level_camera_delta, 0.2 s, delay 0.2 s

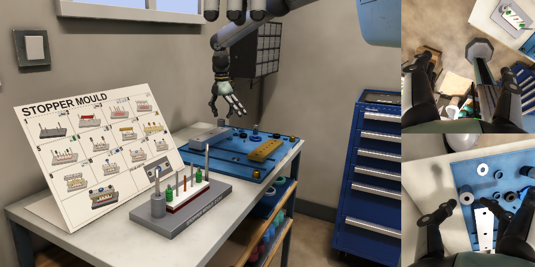R 97 335 1310, 4 100 -3, 81 -5 -58, 44, tips 0 -32 145, 23 102 129, 0 29 147, -23 103 129. L 45 -28 399, 0 100 0, 15 0 99, 126, tips 0 76 145, 23 -74 147, 0 -74 147, -23 -74 147. Base. Camera 418, 0 31 95, 100 -1 0

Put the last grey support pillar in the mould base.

R499500497500500500501t500499500i500500500m500501500r500501500 L500500500 B500500500
